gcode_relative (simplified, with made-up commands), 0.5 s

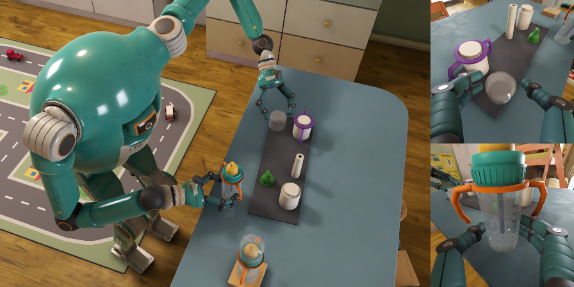R 454 6 839, 63 74 -22, 76 -65 1, 51, tips 0 -34 145, 12 34 146, -12 33 146. L 442 340 864, 59 -52 -61, -66 -76 1, 65, tips 0 41 145, 12 -41 146, -12 -41 146. Base. Camera 784 -602 1893, -34 54 -77, 84 54 0

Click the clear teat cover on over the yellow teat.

T1 G91 G1 X0.0 Y0.0 Z0.0 A0.0 B0.0 C0.0 S35.5
T2 G91 G1 X0.2 Y0.4 Z-23.6 A0.0 B0.0 C0.0 S69.0
T2 M100 (thumb) 0.0 1.7 1.0
T2 M100 (index) 0.0 -1.6 0.0
